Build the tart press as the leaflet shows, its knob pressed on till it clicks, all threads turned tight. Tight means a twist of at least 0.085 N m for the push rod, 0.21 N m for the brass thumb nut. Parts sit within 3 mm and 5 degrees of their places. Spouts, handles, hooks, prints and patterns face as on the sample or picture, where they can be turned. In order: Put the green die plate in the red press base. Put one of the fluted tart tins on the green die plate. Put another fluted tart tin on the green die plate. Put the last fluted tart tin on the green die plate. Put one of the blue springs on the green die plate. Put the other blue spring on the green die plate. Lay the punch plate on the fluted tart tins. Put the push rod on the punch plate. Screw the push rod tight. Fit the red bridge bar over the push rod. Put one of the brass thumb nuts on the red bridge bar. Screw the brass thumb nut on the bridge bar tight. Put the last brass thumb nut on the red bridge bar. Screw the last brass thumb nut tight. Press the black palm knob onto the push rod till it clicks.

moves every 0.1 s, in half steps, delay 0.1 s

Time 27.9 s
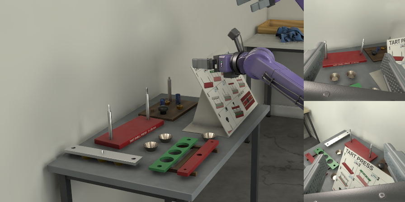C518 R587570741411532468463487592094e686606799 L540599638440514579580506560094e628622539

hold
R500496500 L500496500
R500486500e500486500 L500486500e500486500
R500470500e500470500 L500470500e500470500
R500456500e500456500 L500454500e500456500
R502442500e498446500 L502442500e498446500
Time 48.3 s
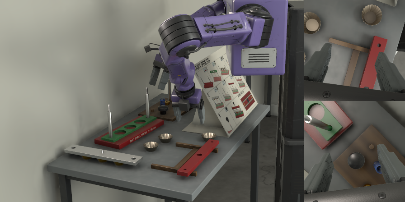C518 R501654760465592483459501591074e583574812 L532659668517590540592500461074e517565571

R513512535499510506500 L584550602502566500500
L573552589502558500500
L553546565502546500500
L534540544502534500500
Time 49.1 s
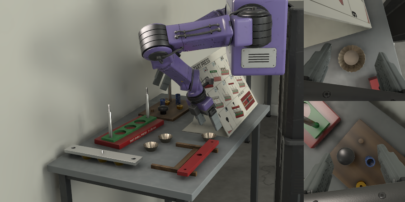C518 R503656765460590484464500593074e595579811 L549672689536589528561500421074e501577610

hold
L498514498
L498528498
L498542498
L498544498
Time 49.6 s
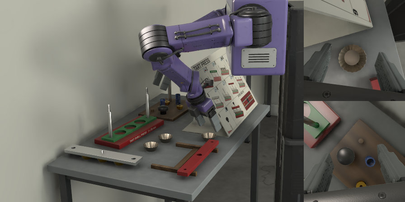C518 R503656765460590484464500593074e595579811 L549674689536589528561500421074e501578610

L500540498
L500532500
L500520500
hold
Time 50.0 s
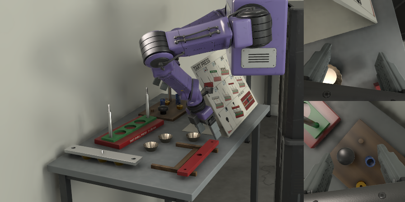C518 R503656765460590484464500593074e595579811 L549681689536589528561500421074e502583612

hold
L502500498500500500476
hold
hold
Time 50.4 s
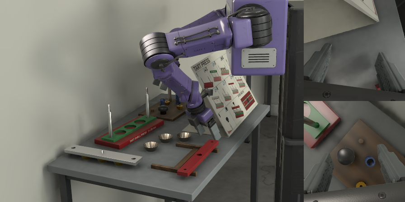C518 R503656765460590484464500593074e595579811 L549683689536589528561500421072e502583612

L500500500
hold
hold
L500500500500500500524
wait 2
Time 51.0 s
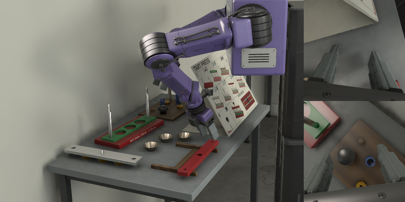C518 R503656765460590484464500593074e595579811 L549683689536589528561500421059e502583612

hold
L500490500
L500474500
L500450500
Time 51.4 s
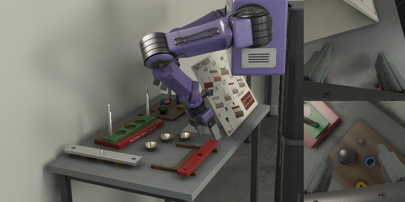C518 R503656765460590484464500593074e595579811 L549682689536589528561500421074e502583612

L500426500
L500406500
L500394500
L500402500
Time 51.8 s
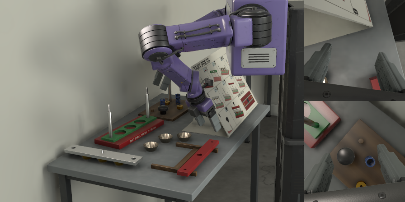C518 R503656765460590484464500593074e595579811 L549671689536589528561500421074e501576609

L502420500
L502448500
hold
L500490500
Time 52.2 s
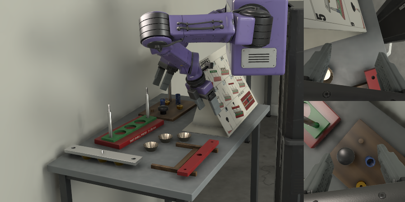C518 R503656765460590484464500593074e595579811 L549656689536589528561500421074e502566605

hold
hold
hold
L482510502500498500500
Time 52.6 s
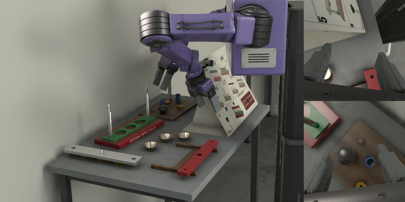C518 R503656765460590484464500593074e595579811 L549655689536589528561500421074e502566605

L462520505
L434536507
L416548509500498500500
L407560511500496500500
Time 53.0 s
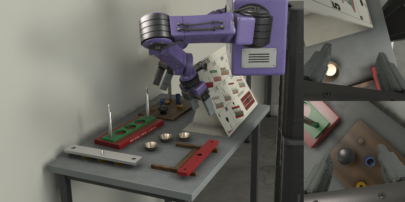C518 R503656765460590484464500593074e595579811 L543658690536589528562500421074e502568604

L411564510
L432560507500496500500
L458552504
L480532503
